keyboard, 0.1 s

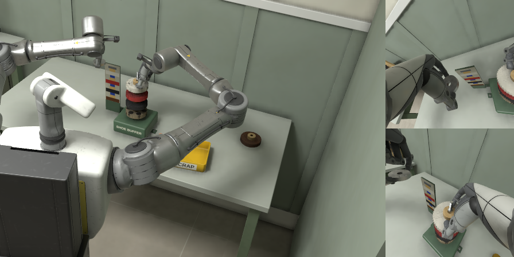R -130 958 1544, -46 89 -1, -2 0 100, 28, tips 15 20 122, 17 82 124, 7 47 80, -11 43 71. L -287 900 1570, 0 100 0, 15 0 -99, 27, tips 15 -20 123, 17 -77 124, 7 -49 68, -11 -47 60. Base. Camera 1929, 6 60 79, 99 -10 0

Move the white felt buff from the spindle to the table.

L> a1 x15
